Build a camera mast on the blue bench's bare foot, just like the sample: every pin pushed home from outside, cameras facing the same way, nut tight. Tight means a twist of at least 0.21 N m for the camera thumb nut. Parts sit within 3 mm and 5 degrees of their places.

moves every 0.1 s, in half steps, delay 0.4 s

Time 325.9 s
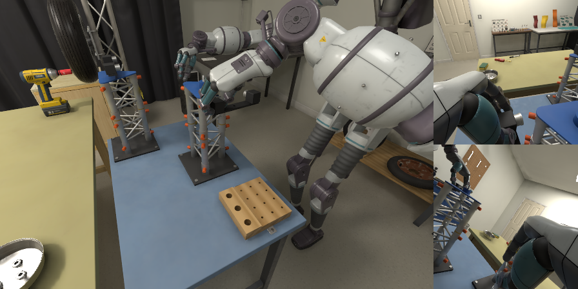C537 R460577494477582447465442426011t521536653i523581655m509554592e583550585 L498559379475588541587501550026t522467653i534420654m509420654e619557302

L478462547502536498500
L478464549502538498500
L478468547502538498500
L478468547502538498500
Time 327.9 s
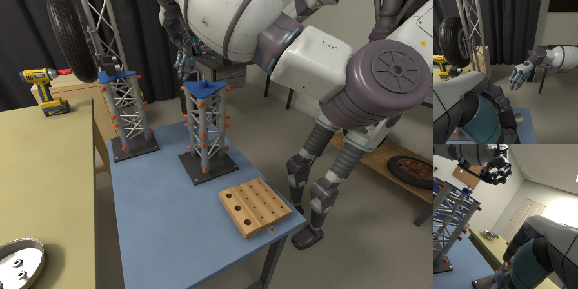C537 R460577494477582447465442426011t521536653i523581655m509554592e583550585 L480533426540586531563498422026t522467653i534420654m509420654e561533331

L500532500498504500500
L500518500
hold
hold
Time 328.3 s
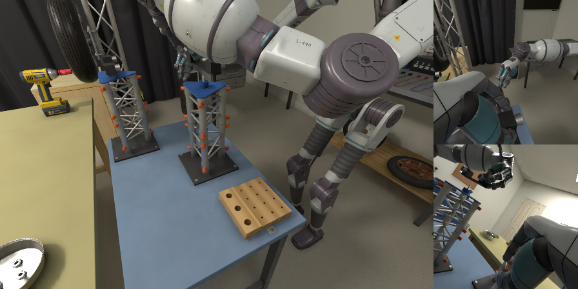C537 R460577495477582447465442426011t521536653i523581655m509554592e583550585 L479541429545587521547497412026t522467653i534420654m509420654e555533340

hold
L500502500503500496500
L500506502503502494500
L500506502503502496500
L500504500
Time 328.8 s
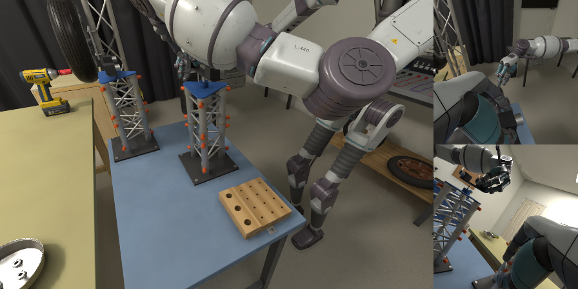C537 R460577494477581447465442426011t521536653i523581655m509554592e583550584 L479543429545587521546497411026t522467653i534420654m509420654e555534340

L500508500
L500510500
L500508500
hold
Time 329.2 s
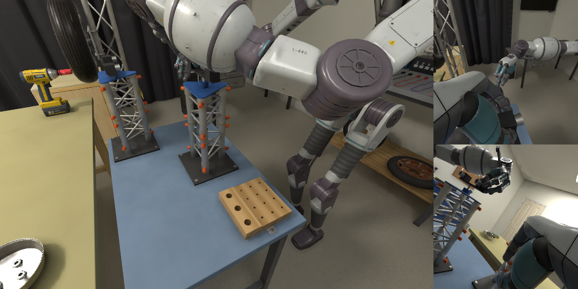C537 R460577494477582447465442426011t521536653i523581655m509554592e583550584 L479544429548585522545498411026t522467653i534420654m509420654e555534341

hold
hold
Lm500511496
hold
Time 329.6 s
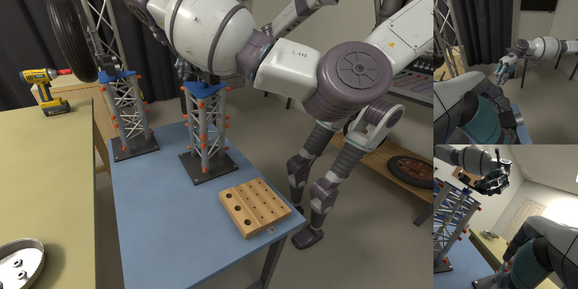C537 R460577494477582447465442426011t521536653i523581655m509554592e583550584 L479546429548585523545498411026t522467653i534420654m509420654e556535341

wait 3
L500506500
L500514500
L500516500
L500512500500500502500
L500506500
hold
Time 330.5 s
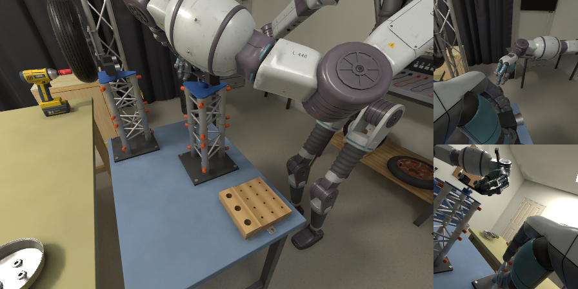C537 R460577494477581447465442426011t521536653i523581655m509554592e583550584 L479547429547585523545498411026t522467653i534420654m510420654e556536341

hold
hold
hold
hold
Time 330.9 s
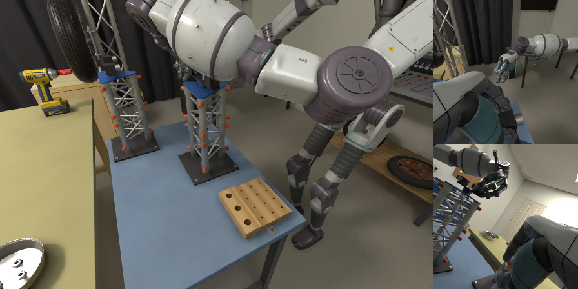C537 R460577494477582447465442426011t521536653i523581655m509554592e583550584 L479550429547585523545499411026t522467653i534420654m510420654e557537341

hold
hold
hold
hold
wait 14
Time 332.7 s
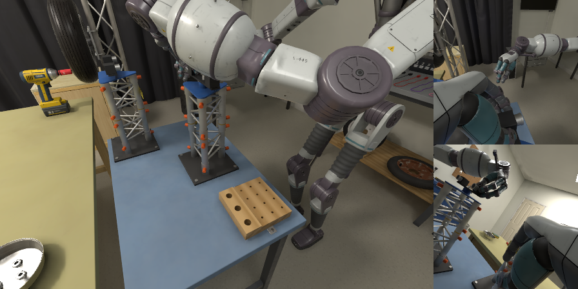C537 R460577494477582447465442426011t521536653i523581655m509554592e583550584 L479550429547586523545499411026t522467653i534420654m510420654e557537341

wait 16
Lt505470490m499511497
hold
hold
hold
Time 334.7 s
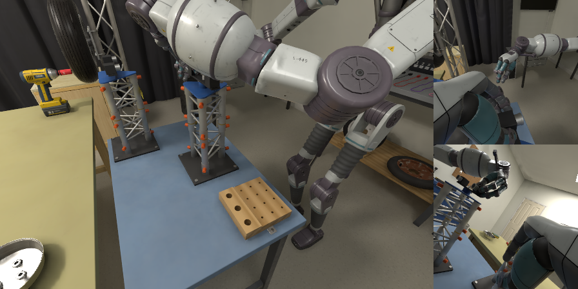C537 R460577494477582447465442426011t521536653i523581655m509554592e583550584 L479550429547586523545499411026t522467653i534420654m510420654e557537341

hold
hold
hold
hold
hold
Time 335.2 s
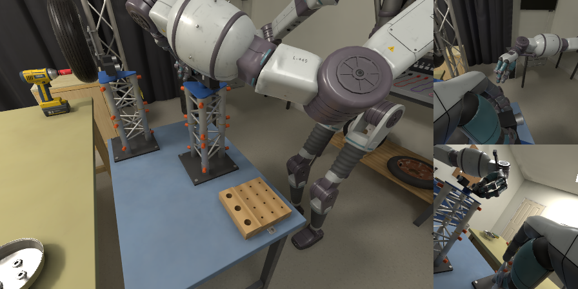C537 R460577494477582447465442426011t521536653i523581655m509554592e583550584 L479550429547586523545499411026t522466653i534420654m510420655e557537341

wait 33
Lm499512495
hold
hold
hold
hold
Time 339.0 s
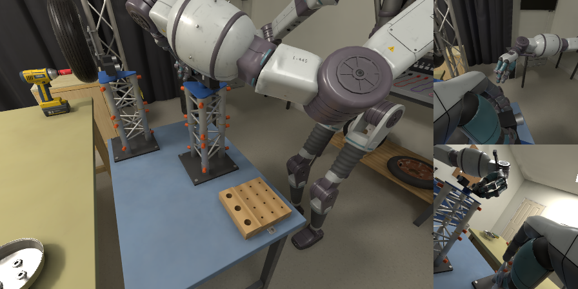C537 R460577494477582447465442426011t521536653i523581655m509554592e583550584 L479550429547586523545499411026t522466653i534420654m510420655e557537341

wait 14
Rt500499500i500502500m500500501
Rt500490502i500512502m499500509
Rt500474503i503527503m498515539
Rt500459500i507539500m496549557
Rt501464498i508530498m499565548
Rt500474496i508522496m502556523
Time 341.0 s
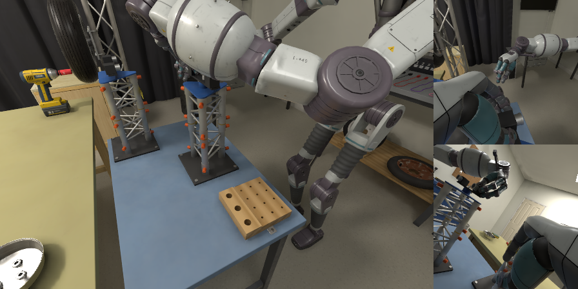C537 R460577494477582447465442426011t521536653i523581655m509554593e583550584 L479550429547586523545499411026t522466653i534420654m510420654e557537341

Rt500487497i505512497m503535505
Rm502517500
Rm501508500
hold
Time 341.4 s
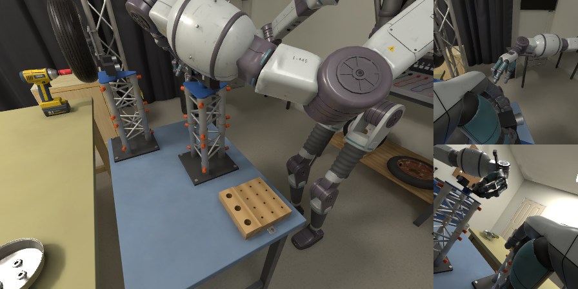C537 R460577494477582447465442426086t521499655i529618656m506594650e583550584 L479550429547586523545499411026t522466653i534420654m510420654e557537341

hold
hold
hold
hold
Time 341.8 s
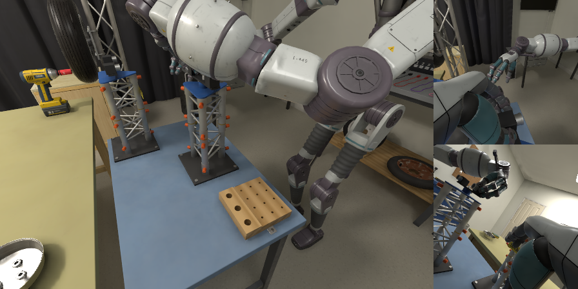C537 R460577494477582447465442426119t521486652i534630654m509630654e583550584 L479550429547586523545499411026t522466653i534420654m510420654e557537341

R502508502502498500500t500507501i500495501m500497500 L500500500t503480495i498509498m499508498
R504516503504494501500t500511501i500492501m500494500 Lt501495499i500502499m500502499
R506524503504492499500t500513501i500489501m500491500 Lt500501500i500499500m500499500
R504528503506492499500t500512500i500490500m500489500
R504534503509492497500t500511500i500490500m500489500 Lt500501500i500499500m500499500
R504538501511492496500t500511500i500490500m500489500 Li500499500m500499500
R504540501513492496500t500511500i500489500m500489500 Lt500503500i500496500m500496500
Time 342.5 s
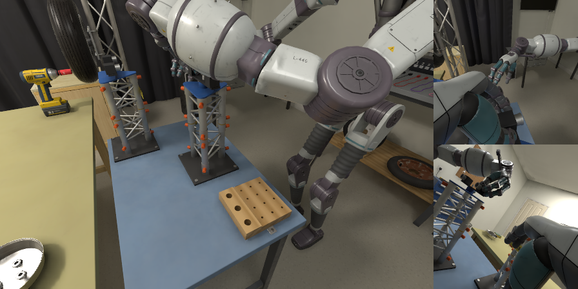C537 R461580495478582448468443424109t522495653i534623655m509626654e583550584 L479550429547586523545499411028t522467653i534419655m509419655e557537341

R506542499513492496500t500511500i500489500m500489500 Lt500506500i500493500m500492500
R506544499513494496500t500512500i500489500m500489500e484490501 Lt500509500i500491500m500490500
R504544499513494496500t500510500i500489500m500489500 Lt500506500e499496494
R506544499515494496500t500509500i500489500m500488500 Lt499502500
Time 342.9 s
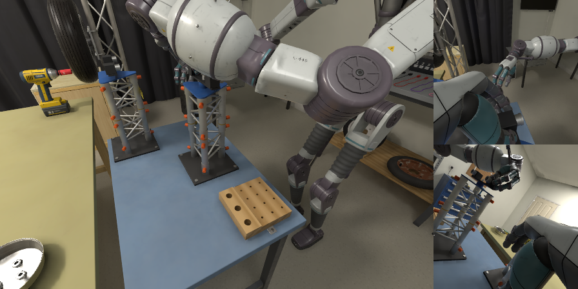C537 R462588495483586452471449419082t522508653i534610655m509612654e580550583 L479550429547586522545499411031t522469653i534418655m510418655e557537341

R508544499515496494500t500507500i500495500m500488500 L500496500
R508542499515498494500t500501500i500495500m500495500 L500476500
R508544499515496494500t500501500i500496500m500496500 L500452498
R509542497515496496500t500498500i500499500m501500500 L503438492502498502500
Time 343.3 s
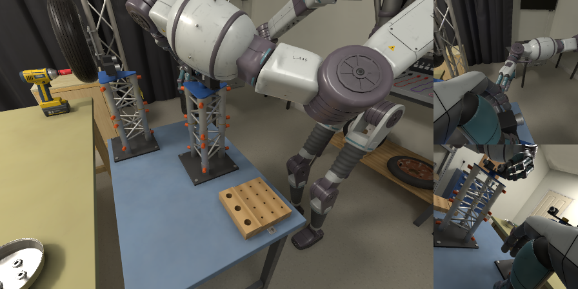C537 R463599496488592462475460412052t522523653i534595655m509597654e576549583 L479550429547586522545498411049t522477653i534408655m510407655e556536341

R509542497515498496500t500503500i500498500m500497500 L509438479501496504500
R511542498515498494500t499500500m500499500 L525452447503496509500
R511540496515498496500t499500500m499500500 L537466419504494511500
R511540496517498497500t500504500i500497500m500498500 L544484404505492509500e564512419
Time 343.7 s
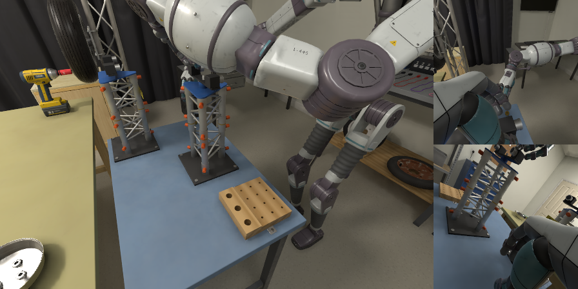C537 R465608496492595471476470408044t522525653i534590655m509590654e573548582 L479543429546586523546499411048t521476653i534408655m510407655e555534340

R509538495515498496500t500501500i500499500m500500501 L546492402503494507500
R507536497513498496500t500502500m500499500 L546496404501494506500
R508538499513500496500i500501500m500501500 L547502408499494506500
R502530500511500498500 L547502408499494506500
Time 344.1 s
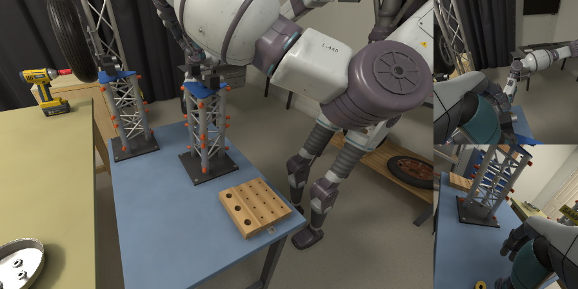C537 R467618496496598481476481405042t521526653i534588655m509589654e571548581 L484534416539588526549504413048t521476653i534408655m510407655e561533330

R502526498508498499500 L549502407499492506500
R502524498 L549504407497492508500
R500518500502500500500 L551504407497492508500
R500516500e496500497 L551504409497492506500
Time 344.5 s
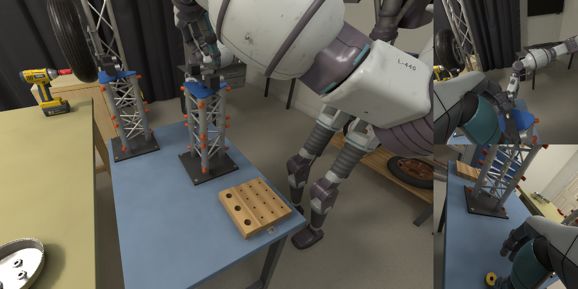C537 R469626496499600492477492403040t521528653i534588655m509588655e568549578 L496533393531591528554508416048t521476653i534408655m510407655e581536310

R500514500 L551506411495490505500
L551504411493490507500e592482446
L553506409493488507500
L553506409491486507500
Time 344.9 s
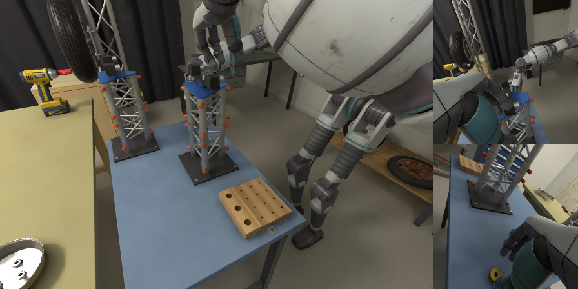C537 R469631496499600494477494403040t521528653i534588655m509589655e567550577 L507534372524593529559510420048t521476653i534408655m510407655e600537298

L553504411489484506500
L553504411489484508500
L551504411487482508500
L551504411485478506500
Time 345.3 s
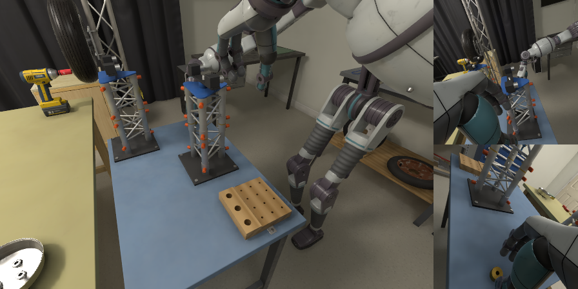C537 R469632496499600494477494403040t521528653i534588655m509589655e567551577 L518535352515596525566509426048t521476653i534408655m510407655e621533287

L548504413483474505500
L543506412481472505500
L536504415481472505500
R500502500 L528504426483476503500
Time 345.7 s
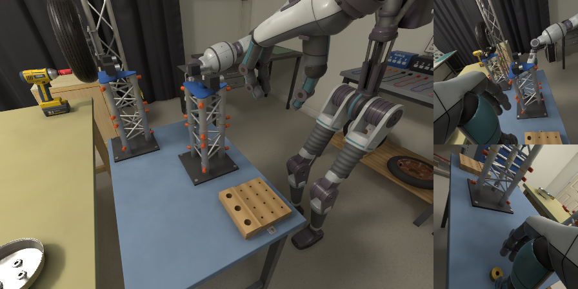C537 R469632496499600494477494403040t521528653i534588655m509589655e567551577 L527536335507598518575507434048t521476653i534408655m510407655e639527281

L520504436488482502500
L514504454492488501500
L509502469496494501500
L505500485
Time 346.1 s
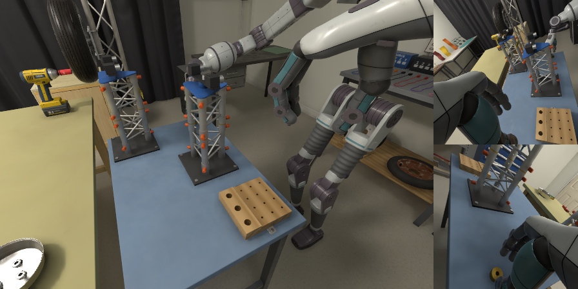C537 R469632496499600494477494403040t521528653i534588655m509589655e567551577 L536537313501600504588502452048t521476653i534408655m510407655e664511276

hold
hold
hold
R500508500
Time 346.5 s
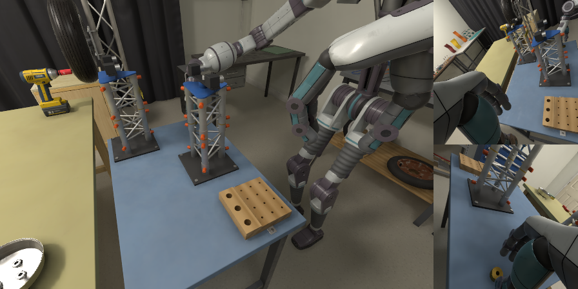C537 R469632496499600494477494403040t521528653i534588655m509589655e567551577 L539538306500600501590501457048t521476653i534408655m510407655e670506275

R500518500
R500530500
R500534500
R500530500
R500522502
R500514500
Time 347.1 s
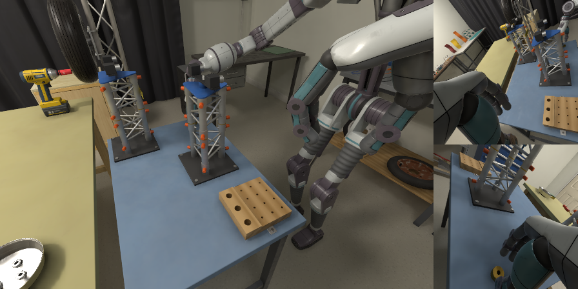C537 R469634496499600494477494403040t521528653i534588655m509589655e567552576 L539538306500600501590501457048t521476653i534408655m510407655e670505275

hold
hold
hold
R500506500t500502500i500497500m500498500
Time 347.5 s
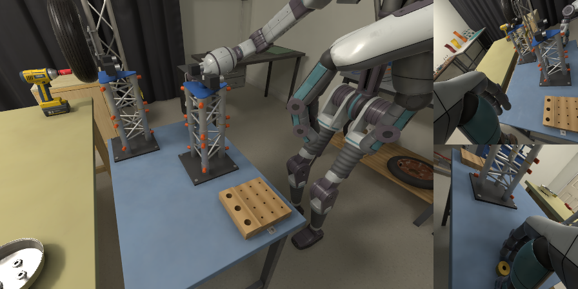C537 R469640496499600494477494403040t521528653i534588655m509589655e567555573 L539538306500600501590501457048t521476653i534408655m510407655e670505275

R500508500498502500500t500505500i500494500m500495500
Rt500505500i500494500
Ri500494500m500495500
Rt500505500i500494500m500495500
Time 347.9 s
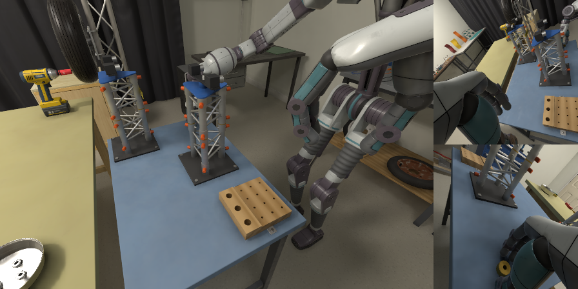C537 R469640496499600495477495403040t521527653i534588655m509589655e567555573 L539538306500600501590501457048t521476653i534408655m510407655e670505275

Rt500505500i500494500m500495500
Rt500506500i500494500m500495500
Rt500507500i500494500m500495500
Rt500508500i500493500m500495500
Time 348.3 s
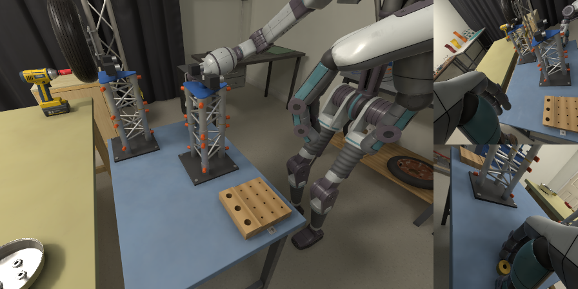C537 R469640496499600495476495403032t521529653i534581655m509583655e567555573 L539538306500600501590501457048t521476653i534408655m510407655e670505275

Rt500509499i500493499m500495500
Rt500510499i500493499m500495500
Rt500506499i500499500m500494500
Rt501510498i499497499m500498499
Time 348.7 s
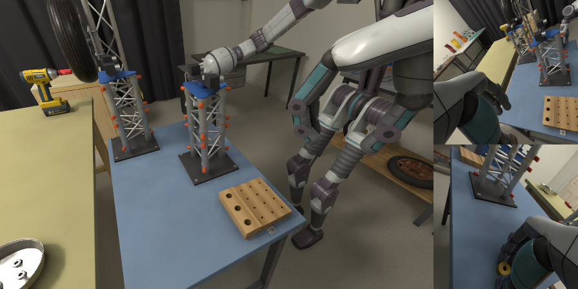C537 R469640496499600495476495403024t521530654i534574655m509577655e567555573 L539538306500600501590501457048t521476653i534408655m510407655e670505275

Rt501514497i498496498m500497498
R500510498t501518496i498494498m500496497
R500506498i499494498
R501486496498498500500t501518496i499493498m499494498
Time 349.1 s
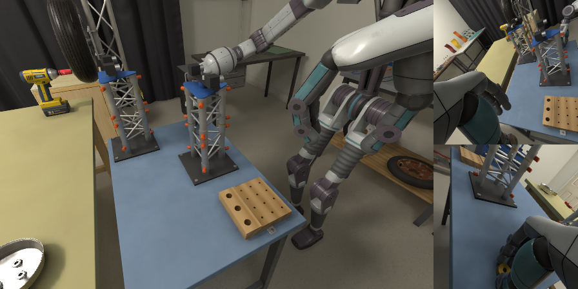C537 R469640496499600495476495403019t521531654i534569655m509572656e567555573 L539538306500600501590501457048t521476653i534408655m510407655e670505275

R503460494498496502500m499494497
R508430487495492503500t502514497
R520418477496490501500t502512497m500494497
R530414466496488501500
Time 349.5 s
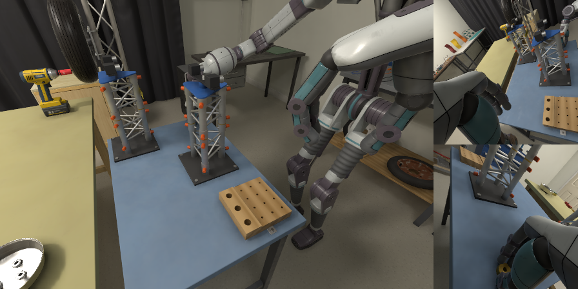C537 R469640496500600495476495403017t521534654i534570655m509574655e567555573 L539538306500600501590501457048t521476653i534408655m510407655e670505275

R537416457496488501500t502514497
R540420454494490499500t502515496m500493497
R542420452494490499500t502516496i498492497
R545422448496488499500
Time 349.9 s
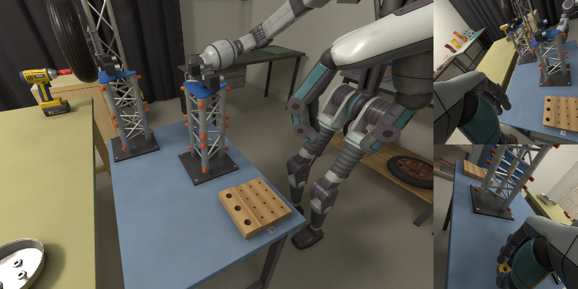C537 R472625492498600493483492402017t521534654i534570655m509574655e567549578 L539538306500600501590501457048t521476653i534408655m510407655e670505275

R543424446496486499500e488474510
R541424444496486499500
R539424444496488499500
R538426441496488499500
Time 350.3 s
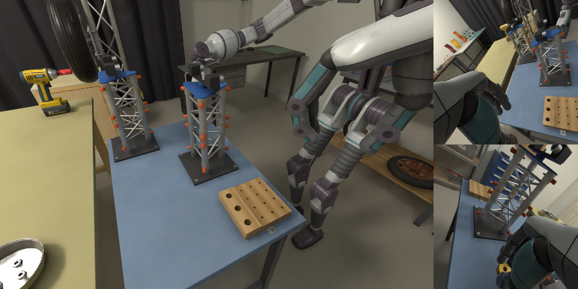C537 R481607482498599489491489401017t521534654i534570655m509574655e568542583 L539538306500600501590501457048t521476653i534408655m510407655e670505275

R536426439496486499500
R532424436496486499500
R529424436496486499500
R523424435498486498500
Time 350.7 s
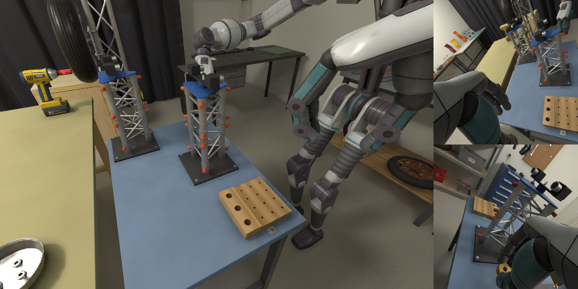C537 R492588468498599487502487401017t521534654i534569655m509574655e564537584 L539538306500600501590501457048t521476653i534408655m510407655e670505275

R517424432500488498500t503514497i499493498m499493497
R511426429500488498500t503513497
R505426428500488498500t503512498i499494498m499494498
R498426425502490498500
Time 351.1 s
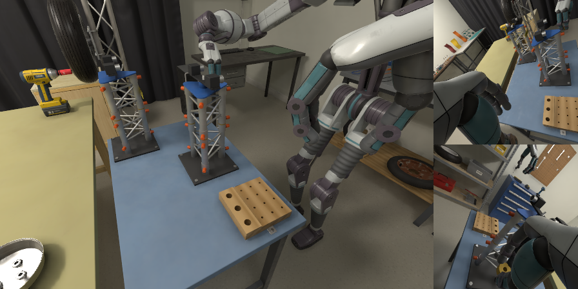C537 R498573456499599485511486402017t521534654i534569655m509574655e558539580 L539538306500600501590501457048t521476653i534408655m510407655e670505275

R492428424502490498500
R484432424504492499500
R474436425504492501500
R466444424506494501500
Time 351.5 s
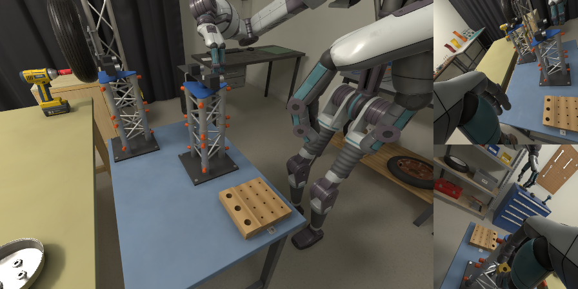C537 R500557441501599487520487403017t522534654i534570655m509574655e545542567 L539538306500600501590500457048t521476653i534408655m510407655e670506275

R463458427506496501500
R468490444506496501500t501514496i498493497m500494497
R477520464504498501500t502516496i498492497
R488532486m500493497
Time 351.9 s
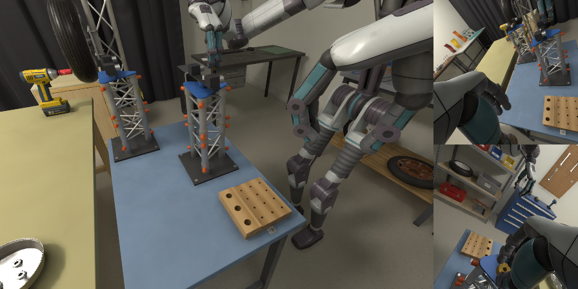C537 R496542424502600490526490404017t522534654i534570655m509573655e527542547 L539538306500600500590500457048t521476653i534408655m510407655e670506275

R496528497
R500518502t502514497i498493498
Rt501512498m499495498
hold
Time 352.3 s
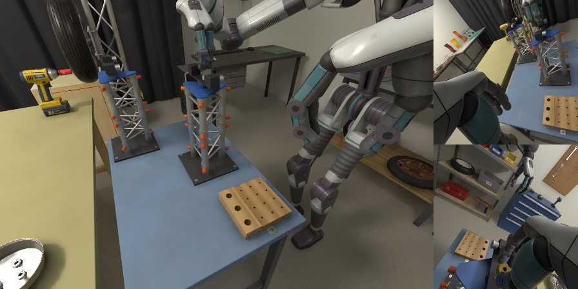C537 R489542414502600495528494404017t521534654i534570655m509574655e518540531 L539538306500600501590500457048t521476653i534408655m510407655e670506275

hold
Re495486507
Re486462522
Rt502513497e483446532
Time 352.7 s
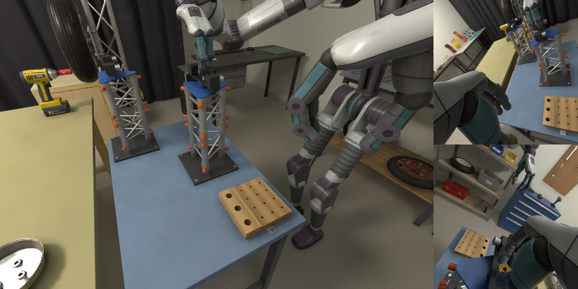C537 R489545414502600494528494404017t521534654i534570655m509574655e519542531 L539538306500600501590501457048t521476653i534408655m510407655e670505275

R500500500500498500500e479426541
R498496502e482432534
Rt502514496m500494497e487442528
Rt502515496i499492497m500493497e488444526
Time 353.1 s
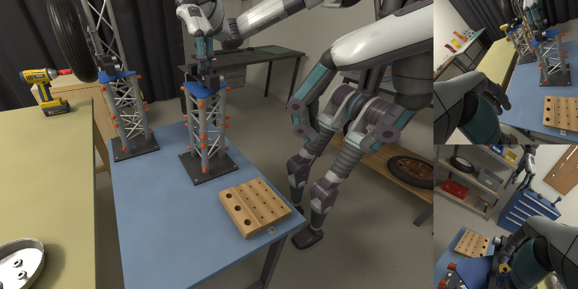C537 R490546413502600495528494404017t521534654i534570655m509574655e517536535 L539538306500600501590501457048t521476653i534408655m510407655e670505275

Rt502516496e488442522
Re491444521
Rt502514496e491444517
Rt502516496e492446515
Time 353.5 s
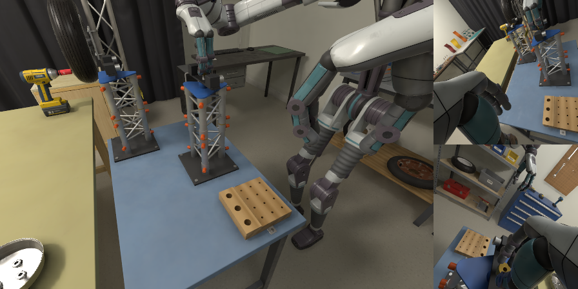C537 R489545414502600495529495404017t521534654i534570655m509574655e514526540 L539538306500600501590501457048t521476653i534408655m510407655e670506275

Rt502514497
Rt502515497
Rt502512498i498494498m500495498
hold
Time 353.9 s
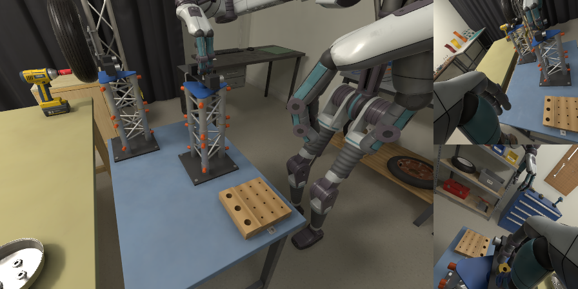C537 R489545414502600495529495404017t521534654i535569655m509574655e512513544 L539538306500600501590501457048t521476653i534408655m510407655e670505275

hold
R504502501
R506504503
R502504502500500498500
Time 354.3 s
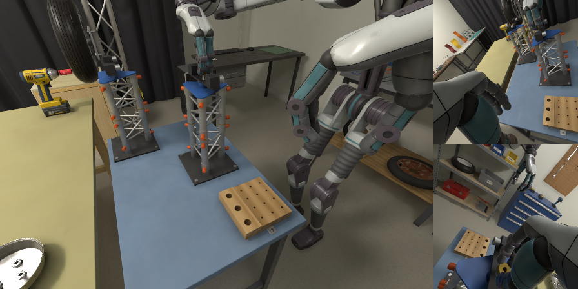C537 R489545414502600495528494404017t521534654i534569655m509574655e512509546 L539538306500600501590501457048t521476653i534408655m510407655e670505275

R498504498
R499506496
R499506496
R499504496
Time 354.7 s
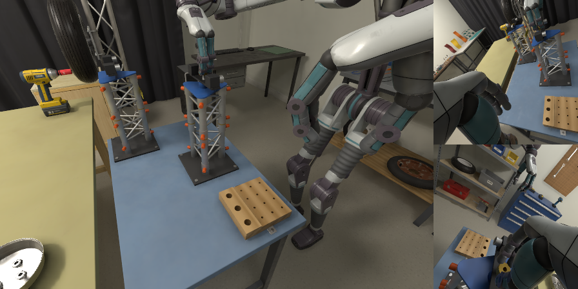C537 R490546414503600495528494404017t521534654i534569655m509574655e512510546 L539538306500600501590501457048t521476653i534408655m510407655e670505275

R501504496
R500504498
R500504502e500494502
R500504502
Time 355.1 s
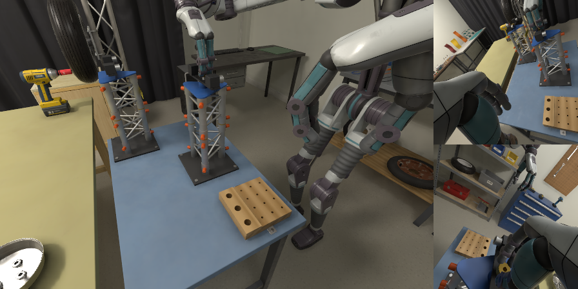C537 R490547413503600495528494404017t521534654i534569655m509574655e512510545 L539538306500600501590501457048t521476653i534408655m510407655e670505275

hold
hold
hold
hold
